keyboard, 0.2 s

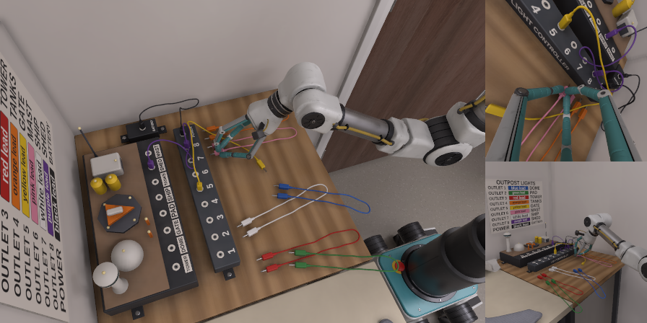R -21 777 493, -63 78 -9, -50 -32 81, 5, tips 0 -11 199, 3 2 197, -10 7 199. Base. Camera 802, 4 86 51, 100 -5 0

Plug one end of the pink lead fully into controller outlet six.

> r13 x5 thumb 0 -1 1 index 3 2 1 middle -1 1 1
